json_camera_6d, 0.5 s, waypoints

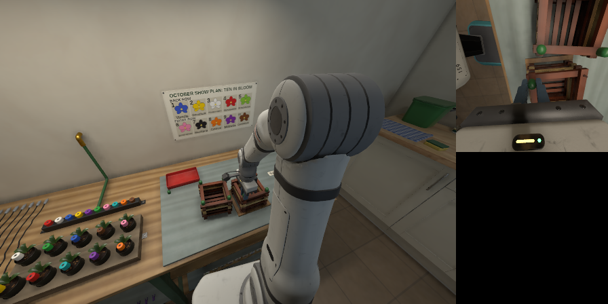R 74 195 690, 0 79 62, -35 -58 74, 16. Camera 726, 0 -79 -62
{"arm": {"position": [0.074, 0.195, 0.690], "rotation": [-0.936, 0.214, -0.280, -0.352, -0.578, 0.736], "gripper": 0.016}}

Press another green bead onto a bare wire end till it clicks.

{"arm": {"position": [0.074, 0.210, 0.702], "rotation": [-0.936, 0.215, -0.280, -0.353, -0.580, 0.734], "gripper": 0.000}}
